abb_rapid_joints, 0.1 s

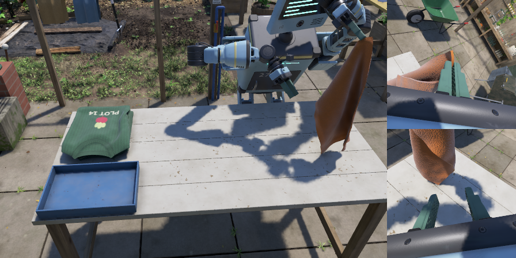R joints 148 44 -90 124 -108 58 35, 527 -63 1061, 65 48 -59, 72 -63 28, 47. L joints 169 6 -87 60 62 -100 -82, 615 99 1351, 83 36 -43, 55 -68 49, 3. Torso joints 311. Base. Camera 1657 -567 1798, -78 5 -63, 7 100 0
T_ROB_R: MoveAbsJ [147.6,43.8,-90.0,124.0,-107.7,57.9,35.2], vmax, fine, tool0;
T_ROB_R: g_MoveTo 46.9;
T_ROB_L: MoveAbsJ [169.0,5.8,-86.8,60.5,62.3,-100.4,-81.8], vmax, fine, tool0;
T_ROB_L: g_MoveTo 2.6;
Set_torso [310.7];
Set_base [0.0,0.0,0.0];

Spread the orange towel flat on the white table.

T_ROB_R: MoveAbsJ [146.4,42.3,-89.2,125.1,-116.0,57.4,45.0], vmax, fine, tool0;
T_ROB_L: MoveAbsJ [167.3,4.8,-85.5,59.3,57.1,-99.8,-88.1], vmax, fine, tool0;
T_ROB_L: g_MoveTo 0.5;
Set_torso [309.7];
Set_base [0.0,-0.2,0.0];
